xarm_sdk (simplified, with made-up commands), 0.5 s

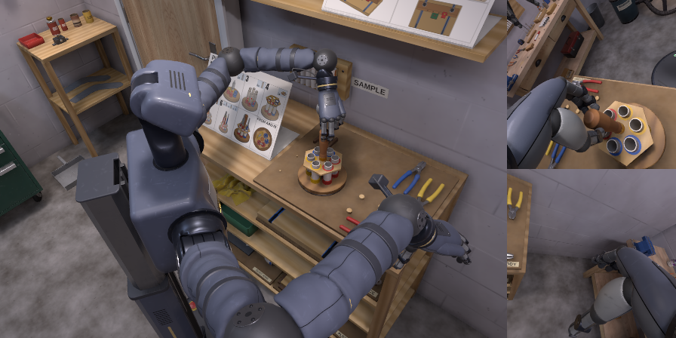R 505 -329 306, 0 0 -100, 100 0 0, 96, tips 15 -12 123, 21 106 124, 4 106 125, -13 107 122, -28 104 102. L 512 198 219, 0 0 -100, 18 98 0, 26, tips 16 -25 124, 24 -66 125, 5 -65 125, -10 -42 56, -22 -42 51. Base. Camera 113 -656 1004, 13 70 -70, 96 -27 -9
right.set_servo_cartesian([504.9, -328.7, 305.5, -180.0, 0.0, 90.0])
right.set_gripper_position(850)
right.move_thumb(14.9, -12.0, 123.1)
right.move_index(21.1, 105.6, 124.2)
right.move_middle(4.0, 106.3, 125.3)
right.move_ring(-12.5, 106.7, 121.6)
right.move_little(-28.1, 104.4, 102.2)
left.set_servo_cartesian([512.1, 197.6, 219.2, 179.9, 0.0, 169.4])
left.set_gripper_position(231)
left.move_thumb(15.6, -24.8, 124.5)
left.move_index(23.8, -66.2, 125.3)
left.move_middle(5.5, -65.5, 125.0)
left.move_ring(-9.9, -42.5, 56.1)
left.move_little(-22.0, -41.9, 51.0)
base.move(0.0, 0.0, 0.0)

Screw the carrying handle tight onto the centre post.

right.set_servo_cartesian([504.4, -328.2, 305.9, -180.0, 0.0, 90.0])
left.set_servo_cartesian([512.3, 198.7, 218.8, 179.9, -0.4, 220.3])
left.set_gripper_position(327)
left.move_thumb(15.6, -20.4, 124.4)
left.move_index(23.8, -72.5, 125.3)
left.move_middle(5.5, -72.8, 125.0)
left.move_ring(-9.8, -40.2, 62.3)
left.move_little(-22.1, -40.6, 55.2)
